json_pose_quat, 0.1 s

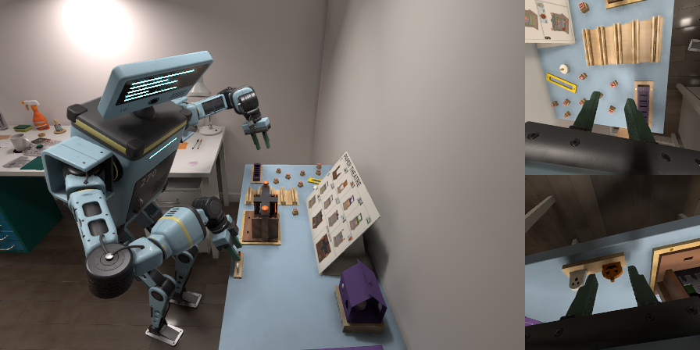R 491 -145 44, 40 11 -91, -27 96 0, 46. L 445 319 219, 31 0 -95, -95 5 -31, 38. Base. Camera 771 -773 778, -24 81 -53, 96 29 0
{"right": {"position": [0.491, -0.145, 0.044], "rotation": [0.210, -0.133, 0.968, 0.028], "gripper": 0.046}, "left": {"position": [0.445, 0.319, 0.219], "rotation": [0.113, -0.682, 0.715, -0.108], "gripper": 0.038}, "base": [0.000, 0.000, 0.000]}

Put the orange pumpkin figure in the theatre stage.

{"right": {"position": [0.493, -0.145, 0.035]}, "left": {"position": [0.446, 0.319, 0.219]}}
